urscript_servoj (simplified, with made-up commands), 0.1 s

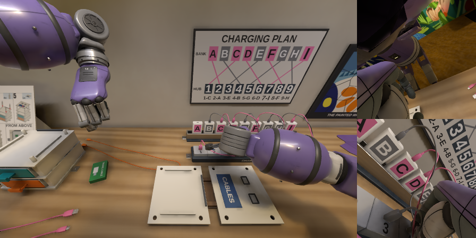R joints 100 46 -79 111 17 -101 70, 581 -254 59, 12 -45 -88, 92 -29 27, 0, tips 9 41 124, 16 55 126, 6 45 63, -10 43 56. L joints 152 36 -113 75 144 -115 -124, 464 202 253, 0 0 -100, 97 23 0, 15, tips 17 -25 107, 17 -68 108, 7 -43 74, -10 -40 66. Torso joints 339. Base. Head 0 33. Camera 199 1 440, 84 0 -54, 0 -100 0
right: servoj([1.7385, 0.7946, -1.3812, 1.9336, 0.2894, -1.7622, 1.2238])
right: rq_move(255)
right: set_thumb([0.009, 0.041, 0.124])
right: set_index([0.016, 0.055, 0.126])
right: set_middle([0.006, 0.045, 0.063])
right: set_ring([-0.010, 0.043, 0.056])
left: servoj([2.6541, 0.6295, -1.9665, 1.3169, 2.5096, -2.0125, -2.1658])
left: rq_move(215)
left: set_thumb([0.017, -0.025, 0.107])
left: set_index([0.017, -0.068, 0.108])
left: set_middle([0.007, -0.043, 0.074])
left: set_ring([-0.010, -0.040, 0.066])
set_torso([0.339])
set_base([0.000, 0.000, 0.0000])
set_head([-0.0012, 0.5713])

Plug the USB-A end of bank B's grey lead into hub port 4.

right: servoj([1.7098, 0.7549, -1.3941, 1.8911, 0.2473, -1.8153, 1.2876])
right: set_thumb([0.019, 0.072, 0.109])
right: set_index([0.023, 0.021, 0.108])
right: set_ring([-0.010, 0.043, 0.057])
left: servoj([2.6519, 0.6232, -1.9663, 1.3071, 2.5098, -2.0154, -2.1681])
left: set_thumb([0.018, -0.025, 0.107])
set_base([0.000, 0.000, -0.0001])
